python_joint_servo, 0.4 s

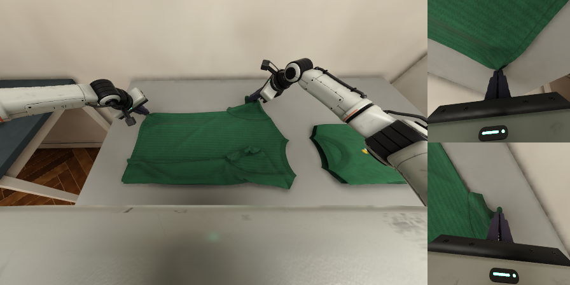R joints 61 32 -61 67 65 -56 -29, 690 -187 879, 48 30 -82, 77 -59 24, 3. L joints 87 51 -113 89 -122 44 -87, 620 325 854, 53 3 -85, -50 81 -29, 2. Torso joints 397. Base. Head 0 58. Camera 139 0 1351, 53 0 -85, 0 -100 0
right.servo_j([1.061, 0.558, -1.070, 1.166, 1.136, -0.980, -0.505])
right.gripper.move(0.003)
left.servo_j([1.512, 0.891, -1.965, 1.547, -2.134, 0.764, -1.521])
left.gripper.move(0.002)
torso.move(0.397)
base.move(0.000, 0.000, 0.000)
head.move(0.000, 1.014)

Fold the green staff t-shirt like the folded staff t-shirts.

right.servo_j([1.100, 0.618, -1.102, 1.314, 1.134, -1.100, -0.577])
right.gripper.move(0.000)
left.servo_j([1.512, 0.915, -1.908, 1.573, -2.051, 0.843, -1.342])
left.gripper.move(0.000)
